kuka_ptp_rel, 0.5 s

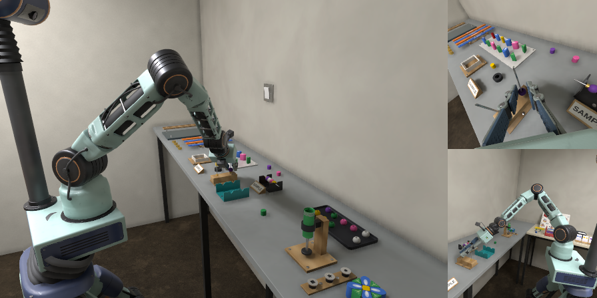R joints 48 46 53 118 127 5 -2, 620 88 66, 60 48 -64, 63 -77 2, 25. Torso joints 320. Base. Camera -106 -868 516, 56 77 -30, 81 -59 -3

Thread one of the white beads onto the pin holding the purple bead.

PTP_REL {A1 7.25, A2 -2.36, A3 6.20, A4 2.91, A5 -1.97, A6 -3.00, A7 2.73}
GRIP(27.1)
SET_torso({t1 1.0})
